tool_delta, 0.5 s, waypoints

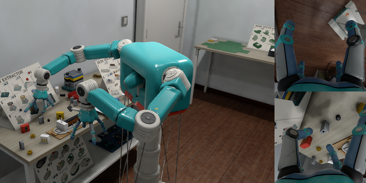R -540 821 1491, -12 98 -16, 81 0 -59, 48, tips 0 -31 123, 96 0 109, 0 30 123, -94 0 111. L -182 695 1064, 0 100 0, -44 0 90, 126, tips 0 73 123, 73 0 123, 0 -73 123, -73 0 123. Base. Camera 912, 2 41 91, 100 -4 0

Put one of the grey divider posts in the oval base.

R504507524500500500491t500505500i500500499m500495500r497500497 L500500500 B500500500
